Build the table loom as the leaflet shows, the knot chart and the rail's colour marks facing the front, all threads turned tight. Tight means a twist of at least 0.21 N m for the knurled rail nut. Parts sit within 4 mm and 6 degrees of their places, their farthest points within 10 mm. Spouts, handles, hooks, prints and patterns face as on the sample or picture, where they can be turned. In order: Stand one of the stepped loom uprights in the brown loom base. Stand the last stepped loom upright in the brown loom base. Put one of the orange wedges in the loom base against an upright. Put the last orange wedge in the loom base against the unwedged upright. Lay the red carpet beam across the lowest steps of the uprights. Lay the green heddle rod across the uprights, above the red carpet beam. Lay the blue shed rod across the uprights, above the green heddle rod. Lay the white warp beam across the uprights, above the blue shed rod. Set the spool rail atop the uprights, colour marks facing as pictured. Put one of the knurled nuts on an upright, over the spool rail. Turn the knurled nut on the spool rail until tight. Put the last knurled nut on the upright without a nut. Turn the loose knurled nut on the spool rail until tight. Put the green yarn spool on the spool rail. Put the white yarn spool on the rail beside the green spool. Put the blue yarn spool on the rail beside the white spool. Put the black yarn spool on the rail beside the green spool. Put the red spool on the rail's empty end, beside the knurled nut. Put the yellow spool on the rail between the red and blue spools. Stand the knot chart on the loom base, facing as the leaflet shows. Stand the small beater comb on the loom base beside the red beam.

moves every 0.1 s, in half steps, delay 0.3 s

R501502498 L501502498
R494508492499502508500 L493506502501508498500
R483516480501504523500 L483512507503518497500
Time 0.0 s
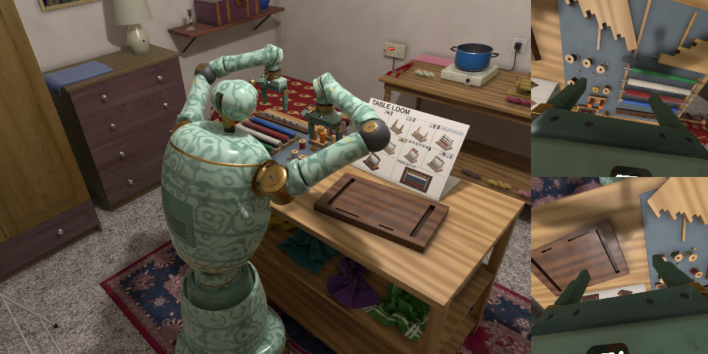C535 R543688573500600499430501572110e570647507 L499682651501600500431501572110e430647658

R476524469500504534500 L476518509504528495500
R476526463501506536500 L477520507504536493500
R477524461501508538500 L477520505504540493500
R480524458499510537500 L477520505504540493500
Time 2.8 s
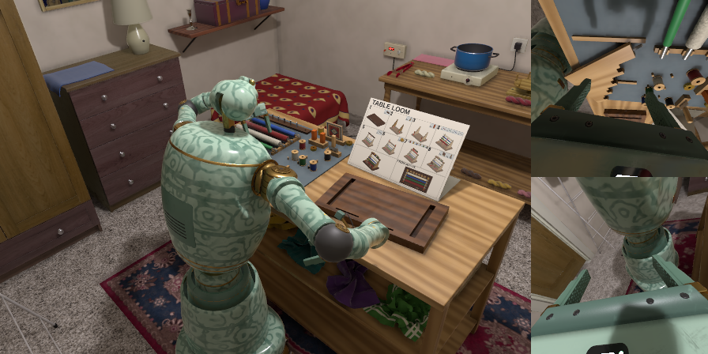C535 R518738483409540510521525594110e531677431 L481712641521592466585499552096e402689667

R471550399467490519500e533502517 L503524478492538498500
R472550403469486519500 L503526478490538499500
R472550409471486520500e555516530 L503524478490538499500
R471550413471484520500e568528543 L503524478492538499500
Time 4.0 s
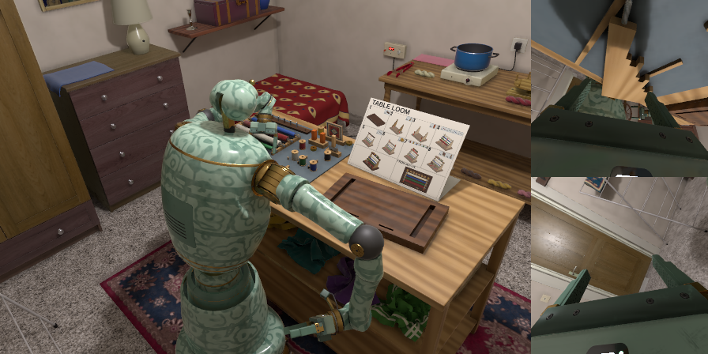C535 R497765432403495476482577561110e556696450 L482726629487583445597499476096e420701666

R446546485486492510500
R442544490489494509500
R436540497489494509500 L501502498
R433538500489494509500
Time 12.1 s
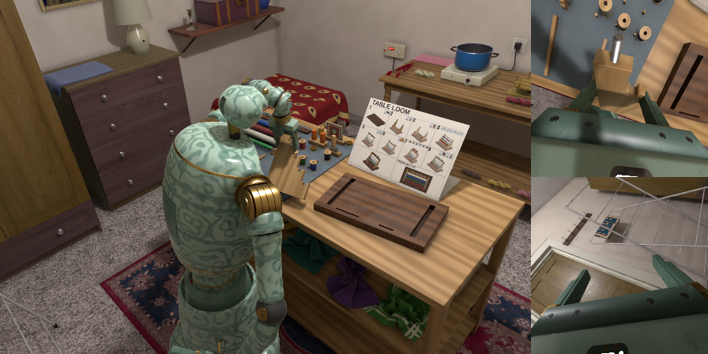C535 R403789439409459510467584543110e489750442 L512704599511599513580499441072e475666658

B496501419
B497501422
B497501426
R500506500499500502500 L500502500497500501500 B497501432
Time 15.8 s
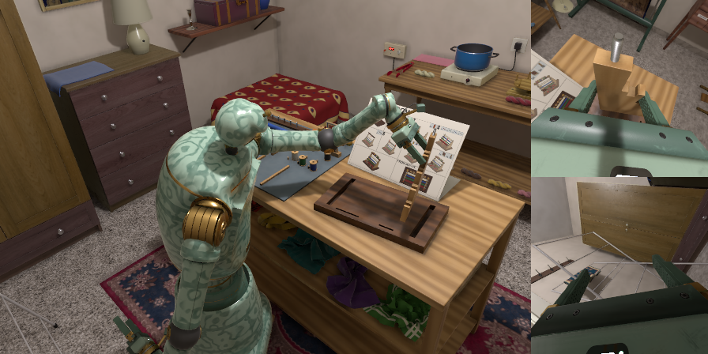C535 R357789471431459559496584554110e427750426 L624683536562569463448501415072e548696590

L505516497
hold
hold
hold
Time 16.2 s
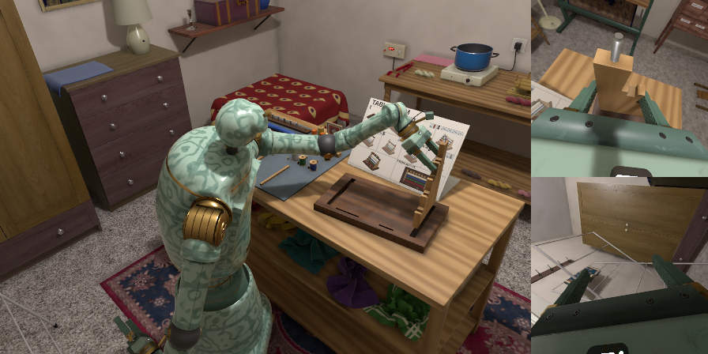C535 R357789471431459559496584554110e427750426 L633690535562563453439502421072e547701588

hold
hold
L497498501
hold
L497498501
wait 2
L497510497498502499500
L497522497
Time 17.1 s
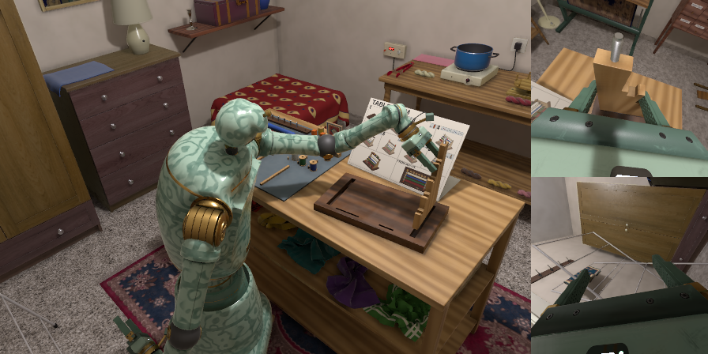C535 R357789471431459559496584554110e427750426 L633690535562563453439501421072e547701588

L499528497501500498500
L500524500
L501520503503500499500
L502520507503500497500
L502524507
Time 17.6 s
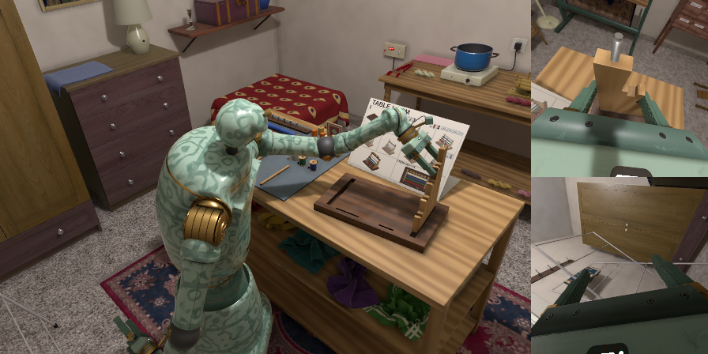C535 R357789471431459559496584554110e427750426 L633694535563562453439502421072e547703589

L501526504
L501528503
L502524501
L500516500
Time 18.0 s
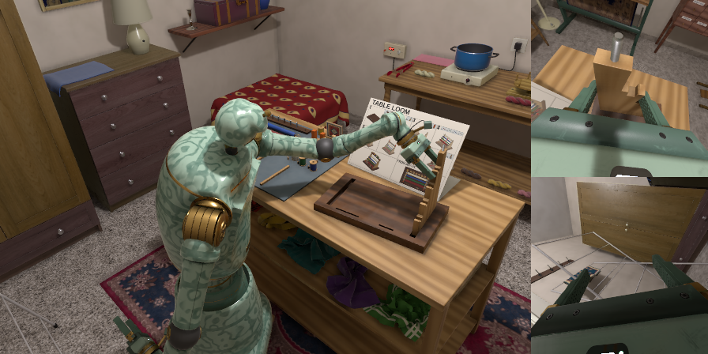C535 R357789471431459559496584554110e427750426 L633697535563562453439503421072e546706590

L500512500
hold
hold
L498504499503500499500
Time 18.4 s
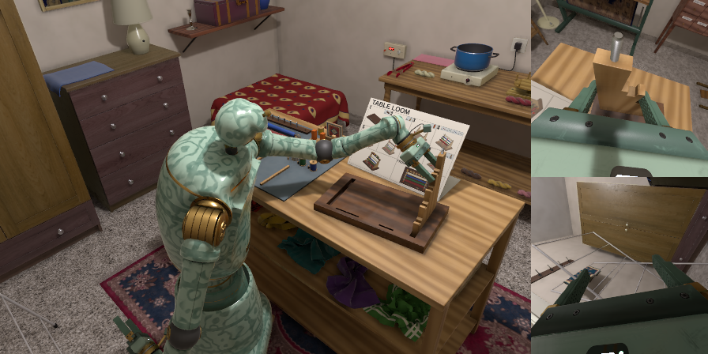C535 R357789471431459559496584554110e427750426 L633700536563561453439503421072e545708590

L498500499500500500522
hold
hold
L498500499
hold
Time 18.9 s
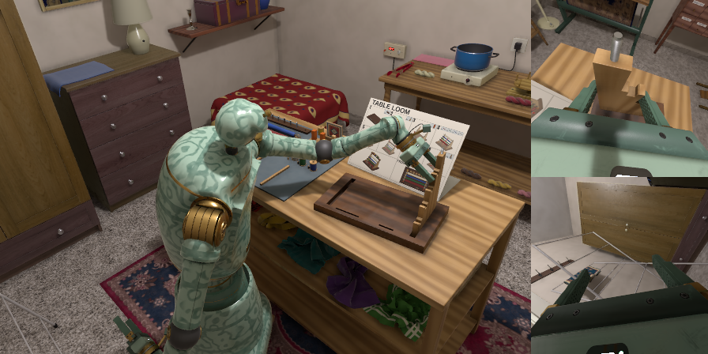C535 R357789471431459559496584554110e427750426 L633701536563561453439502421072e545708591

hold
hold
hold
hold
L500504500
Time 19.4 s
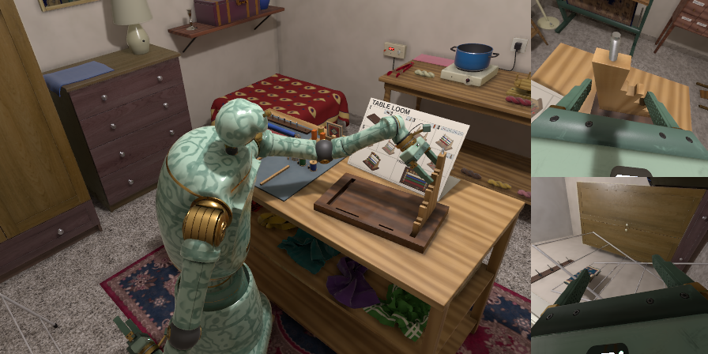C535 R357789471431459559496584554110e427750426 L633700536563561453439503421094e545708591

hold
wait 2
L487488508
L476476517
L471466524
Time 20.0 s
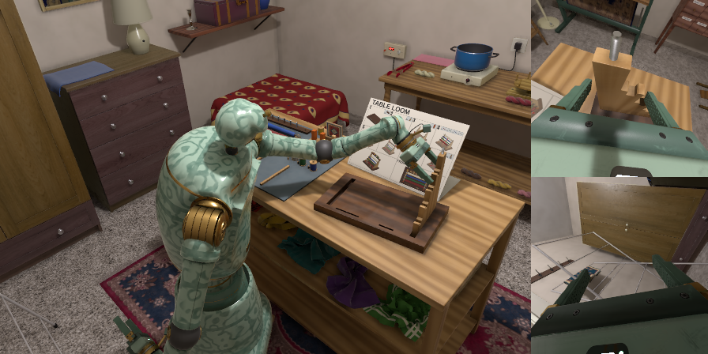C535 R357789471431459559496584554110e427750426 L633700536563561453439503421094e545708591

L472466523
L478472516
L484482510
hold
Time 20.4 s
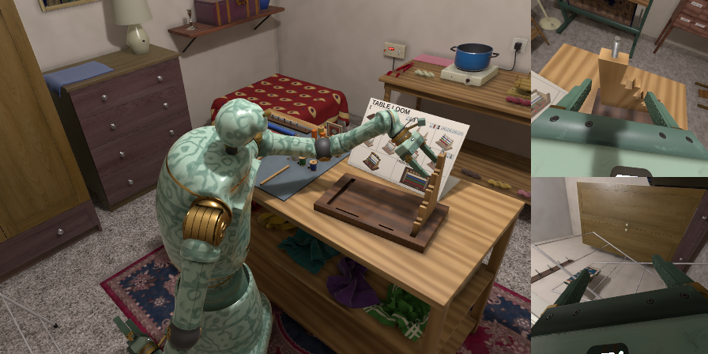C535 R357789471431459559496584554110e427750426 L629695539564561453439503421094e544707594

L497500501
L499502502
hold
L500500500
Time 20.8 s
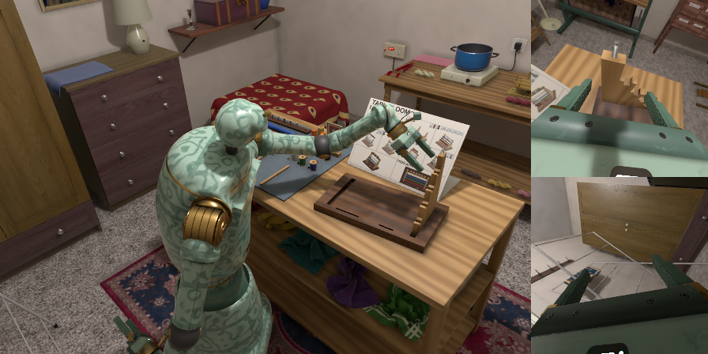C535 R357789471431459559496584554110e427750426 L626692541563561453439503421094e544706597

R498498499e494480486 L498488499e498472506
R499482497e488462484 L496468501499500497500e493444517
R498466499501500498500e484444476 L495448503e488422519
R498456499e484438470 L496446501e488416511
R498454499500500500500e486440470 L500454500e491422503
R499458497e488444479 L502466501e490432499
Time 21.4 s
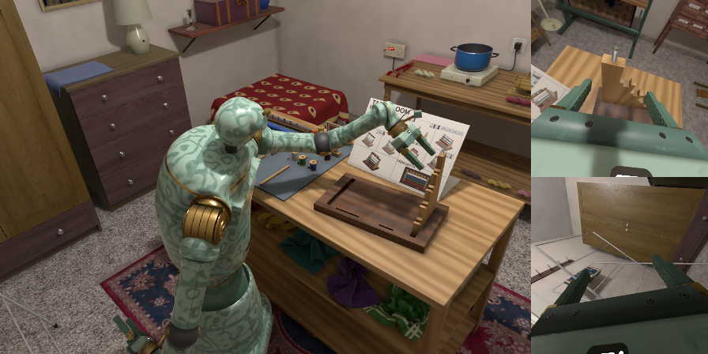C535 R357787471431459559496584554110e426748425 L626688541564561453439503421094e543701599

R498468499499500502500e487452496 L502478501e488440498
R497484501e487468500 L501494498502500501500e492460498
L500506500
hold
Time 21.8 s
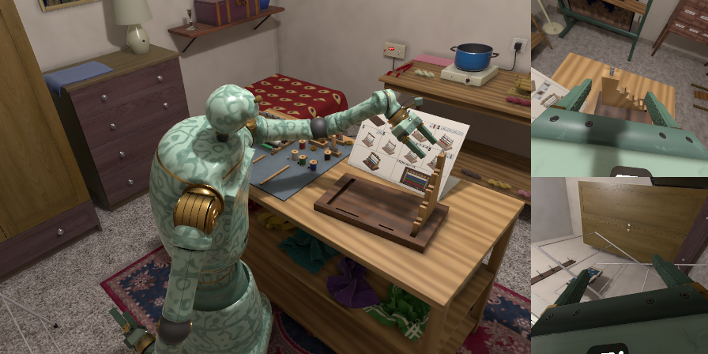C535 R357777471430460559497584554110e423736422 L626678541564560452439503421094e541687600

hold
hold
L498498499 B499500500
B492502502
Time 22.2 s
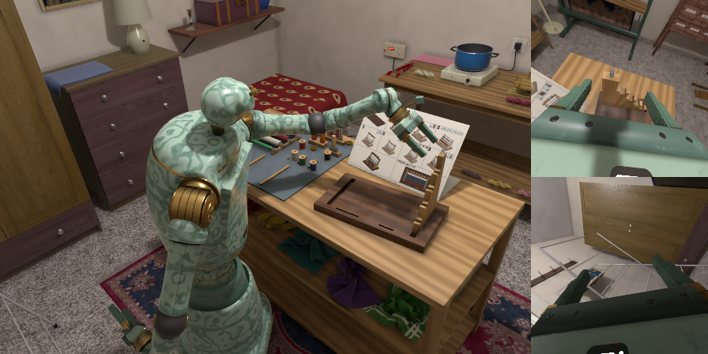C535 R357775471431459559496584554110e421733424 L626678541564561453439503421094e539683601

B480506506
B466511511
R493506502 L492496506498500499500 B454514514
B445516516
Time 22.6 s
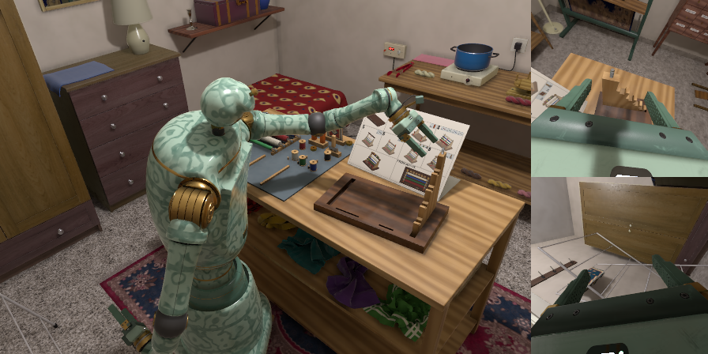C535 R356774471431459559496584554110e420733424 L626677541564561453439503421094e538683601

B441517517
B442517518
B447515516
B456513513
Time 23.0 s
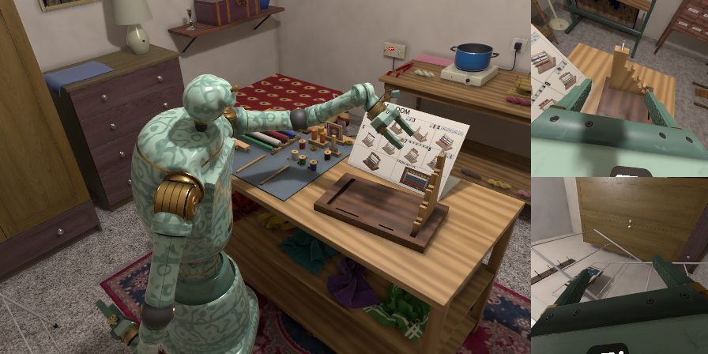C535 R342775477428459557494584553110e408733433 L608677558565561455442502419094e519683614

B468509510
B482505506
hold
hold
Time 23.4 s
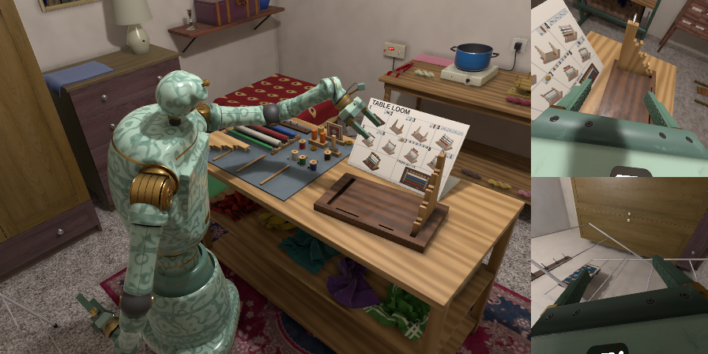C535 R323775484426459553492584553110e391733442 L585677577568561458446503416094e494683629

hold
hold
hold
hold
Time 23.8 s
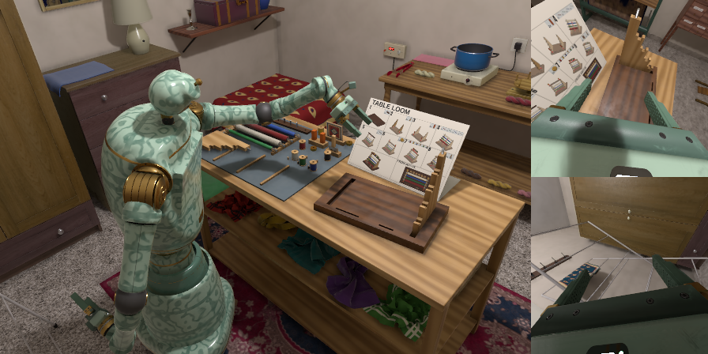C535 R320775485425459552491584553110e388733444 L581677580568561459447503416094e489683631

hold
L476510517503500503500
L449518536506502508500
L426526556509502518500
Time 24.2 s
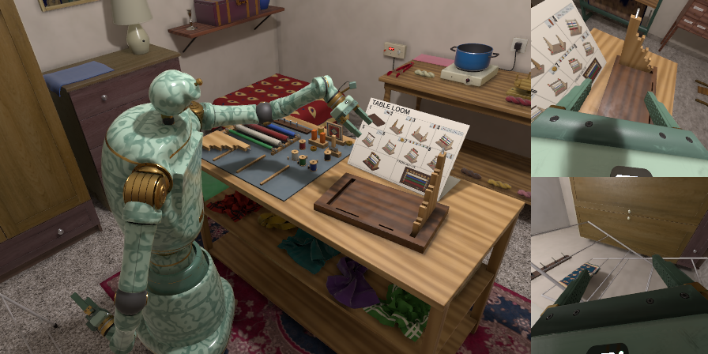C535 R320775485425459552491584553110e388733444 L581677580568561459447503416094e489683631

L412532565514504523500
L405536569519506527500
L402536570520506529503
L402536570518504529500
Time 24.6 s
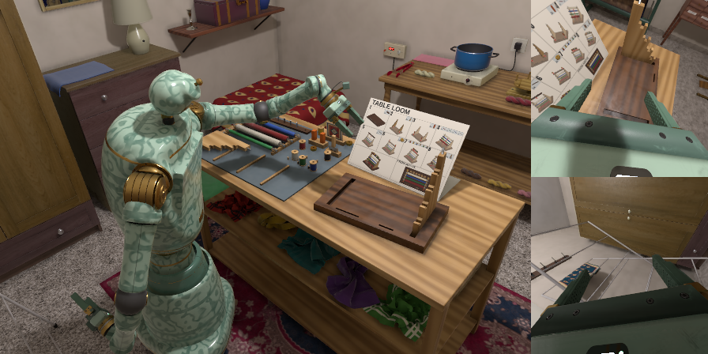C535 R320775485425459552491584553110e388733444 L572680587564566461446503416094e485684639

L402536570518504529500
L400538571520506529500
L399536573520506529500
L400534571520504529500
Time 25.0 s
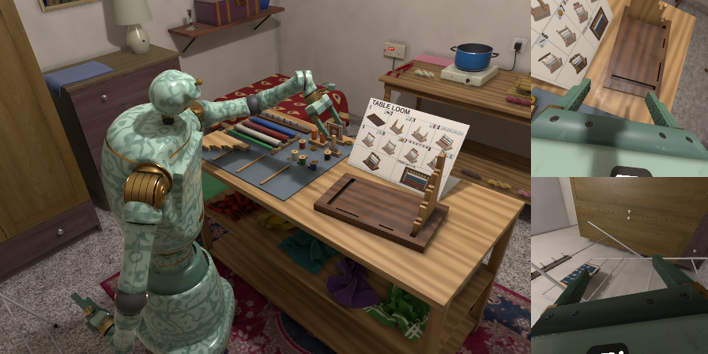C535 R320775485425459552491584553110e388733444 L553686601549581469443503418097e475681654

L402534572520504529500
L402534572521504528500
L401536574521504528500
L401534574519506527500
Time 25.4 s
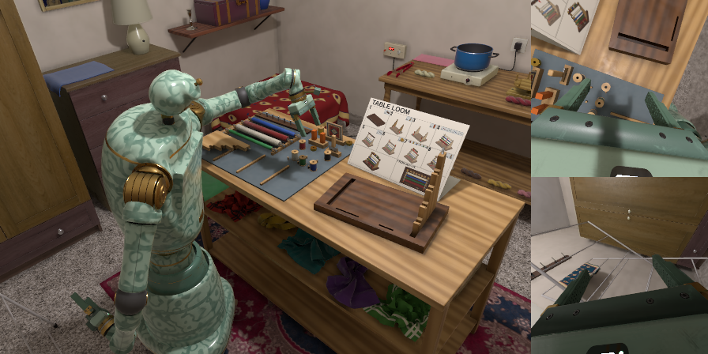C535 R320775485425459552491584553110e388733444 L532693615532592479440503420097e463677665

L401534574520506529500
L399534573521504528500
L402534572521504528500
L401536574521504528500
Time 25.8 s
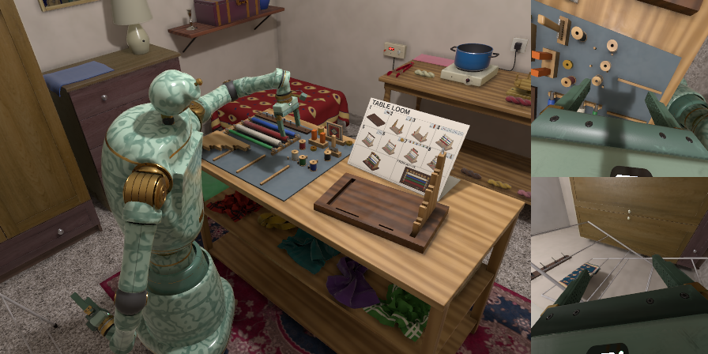C535 R320775485425459552491584553110e388733444 L512700630514599492437503422097e450672674

L401536574521504526500
L401536574521504526500
L401536574521504526500
L404536572523504526500
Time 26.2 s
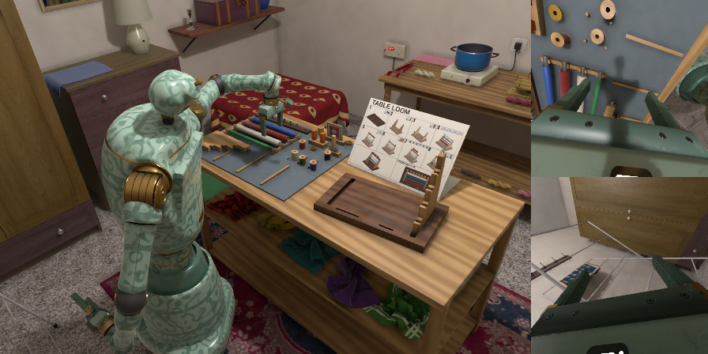C535 R320775485425459552491584553110e388733444 L492706644495600506434502425097e435666678

L404536572523504526500e439476500
L404538570521506526500
L407540569522504524500
L418542560521504521500
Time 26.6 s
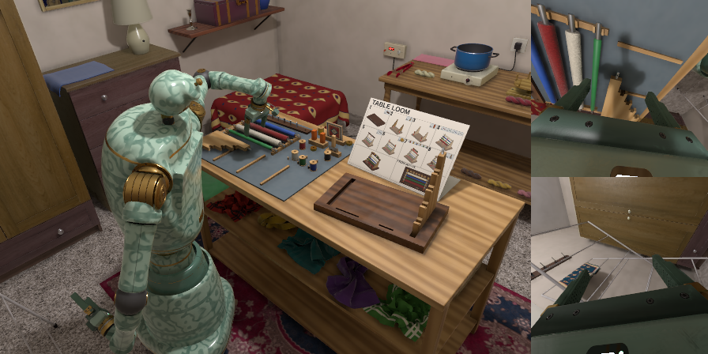C535 R320775485425459552491584553110e388733444 L473713659478595522432501427097e421660680

L434540550517504518500
L456536534509502511500
L475530519
L489518507502500501500
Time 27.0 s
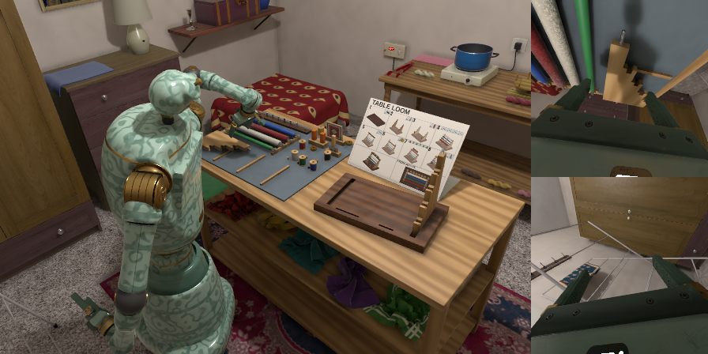C535 R320775485425459552491584553110e388733444 L454721673464586536430501429097e410656679

hold
hold
hold
L499518502
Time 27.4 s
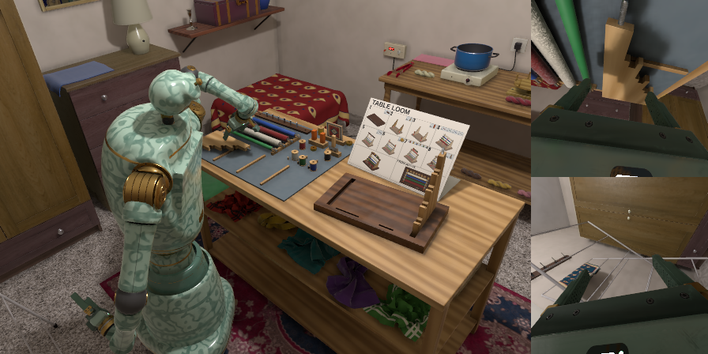C535 R320775485425459552491584553110e388733444 L448726678460582540429500429097e408656679

L501536504
L501546504e508516502
L501548503
L500544500
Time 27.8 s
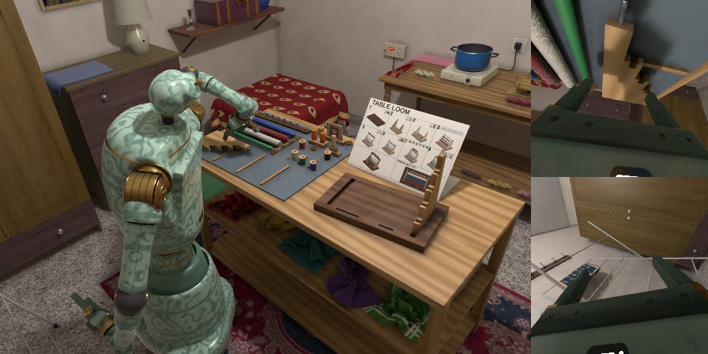C535 R320775485425459552491584553110e388733444 L448728678460582541429501430097e408656679

L498538499
L500528500
L500520500
L500514500
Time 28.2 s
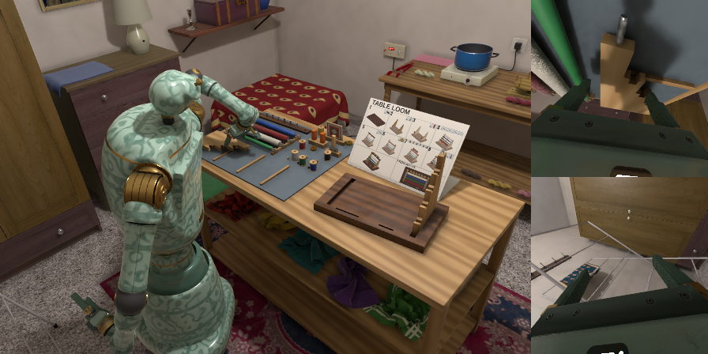C535 R320775485425459552491584553110e388733444 L448737678460582541429500429097e412659680

hold
hold
hold
L498502499500500500460
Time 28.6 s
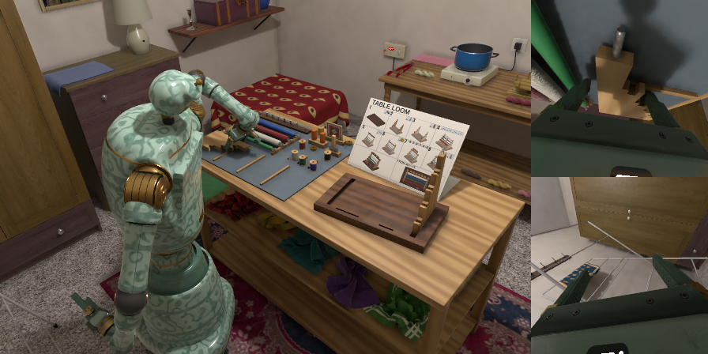C535 R320775485425459552491584553110e388733444 L448741678460582541429500430097e414661680

L500504500500500500460
L499504502500500500460
L499504502500500500490
L499504502500500500490
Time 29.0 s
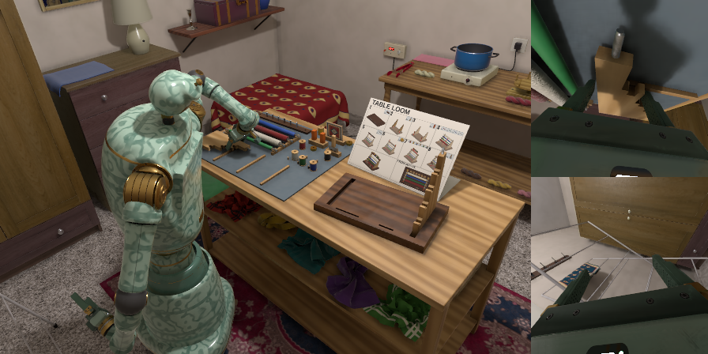C535 R320775485425459552491584553110e388733444 L448741678460582541429500430071e414661680

L499504502500500500490
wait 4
L497486503492502491500
L496468505485502483500
L494460505481500479500e415478484
L494462506483500482500e418494480
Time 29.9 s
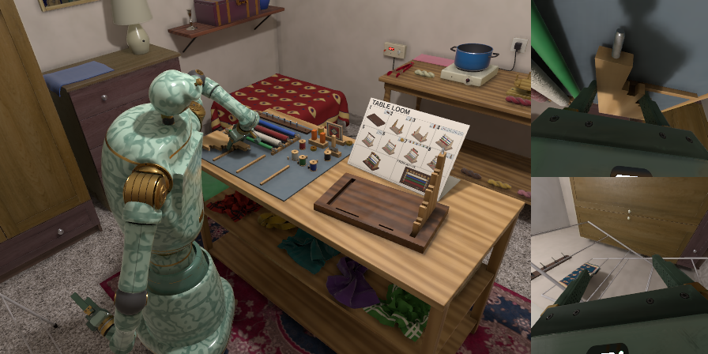C535 R320775485425459552491584553110e388733444 L448741678460582540429500429072e414661680

L495460509484500484500e414534479
L493460508485498487500e415580477
L492466506485500487500e433598474
L496472507485500487500e455588475
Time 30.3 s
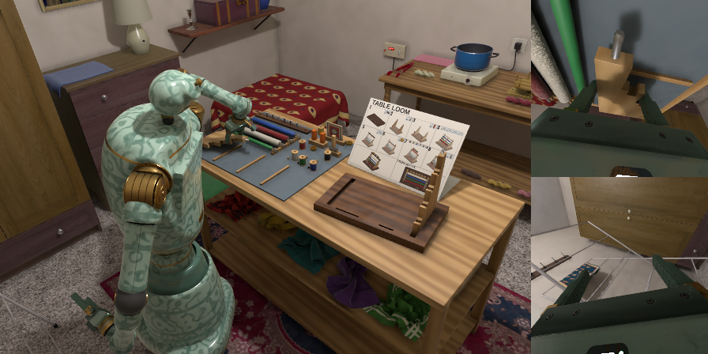C535 R320775485425459552491584553110e388733444 L447733680473592529429501430072e398657677

L495466509484500484500e468568475
L493454510481500479500e475560473
L491446510479500479500e481540481
L493446510479500479500e491522489
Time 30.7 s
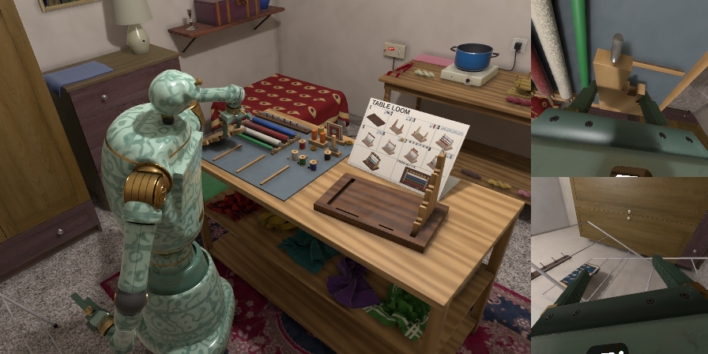C535 R320775485425459552491584553110e388733444 L445725681484597517429500430072e384676672

L496444507479500481500e494494498
L499442502481500481500e496474507
L503442497484500484500e496468511
L507450492488500490500e499462510
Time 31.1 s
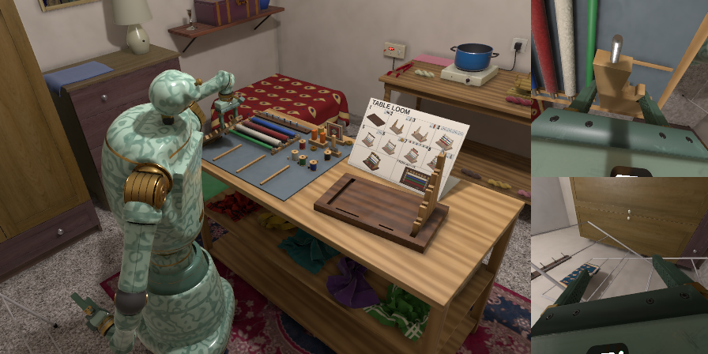C535 R320775485425459553491584553110e388733444 L444715682500600501429501430072e379688667

L512458483492500493500
L519468466494500494500
L532472445494500494500
L549474425492498493500
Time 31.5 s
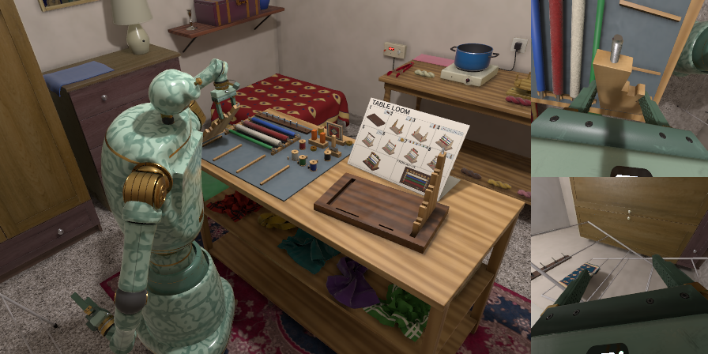C535 R320775485425459553491584553110e388733444 L444703681511599490429501430072e378685667

L559478412490498491500
L566482410488498490500e546492527
L571484409488498490500e562494530
L575484410489498488500
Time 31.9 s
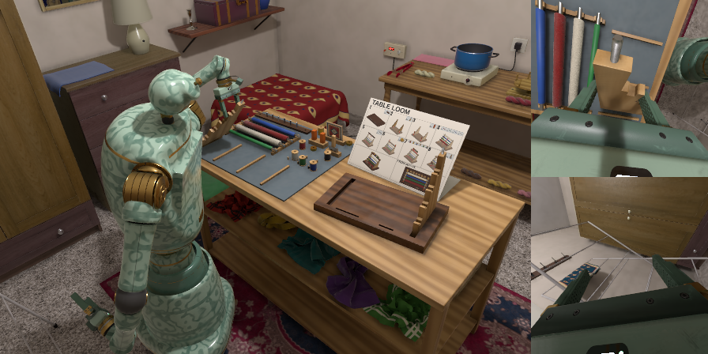C535 R320775485425459552491584553110e388733444 L453697669517597484430501429072e381681670

L576486413489498488500
L577488415487498488500
L580490418487496488500
L584490420489496488500e586472519
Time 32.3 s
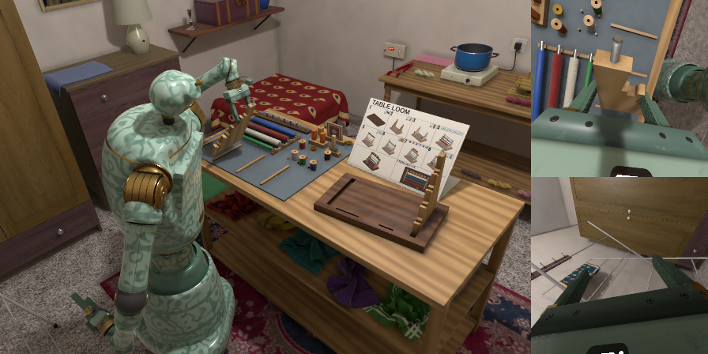C535 R320775485425459552491584553110e388733444 L468693650526594477431501428072e392681675

L586490420489498488500e592468514
L589490423489498488500
L591492426489496488500
L592492428489496488500
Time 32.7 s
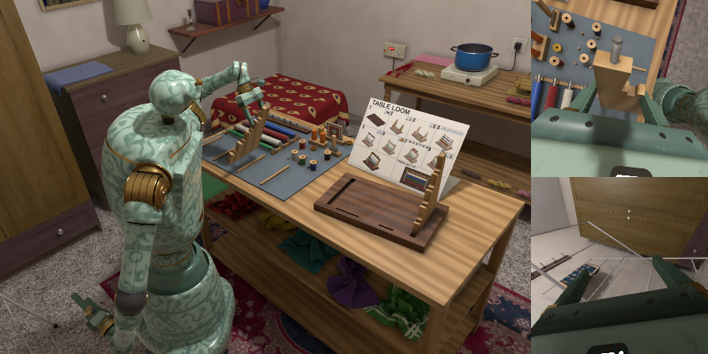C535 R320775485425459553491584553110e388733444 L485690633534589470433501426072e407677679

L593492431488498486500
L596494434488498486500
L598496436489498488500
L597494438489496488500
